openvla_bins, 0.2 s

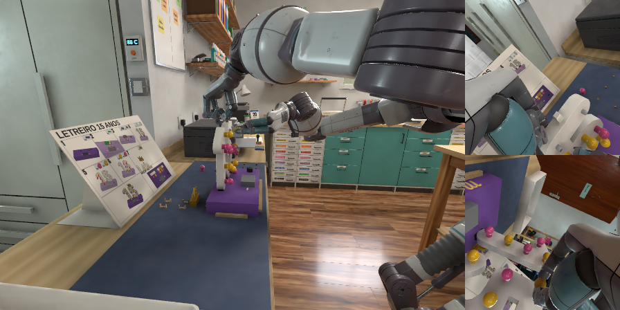R 29 -86 740, -97 17 15, -11 27 -96, 4, tips 22 42 152, 24 76 154, 9 56 78. L -44 -101 751, 0 96 27, 85 15 -51, 0, tips 29 -54 100, 26 -60 154, 8 -55 93. Base. Camera 354, 0 -96 -27

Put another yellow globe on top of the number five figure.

128 128 130 128 112 122 0 128 128 128 128 128 128 128 128 128 128 128 128 128 128 128 0 128 128 128 128 128 128 128 128 128 128 128 128
